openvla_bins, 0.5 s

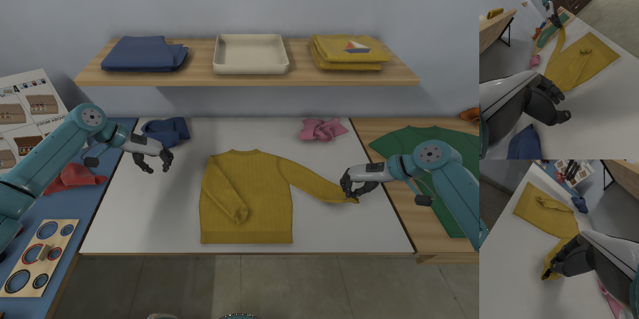R 327 99 647, 0 65 76, -89 -34 30, 0, tips 15 41 125, 22 50 126, 8 51 125. L -247 27 662, 0 64 76, -96 20 -17, 26, tips 15 -27 124, 21 -67 126, 4 -68 125. Base. Head 0 50. Camera 645, 0 -65 -76

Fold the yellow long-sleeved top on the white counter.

78 111 102 127 98 93 0 128 128 128 128 128 128 128 128 128 128 128 128 128 128 128 69 128 128 128 128 128 128 128 128 128 128 128 128 128 128
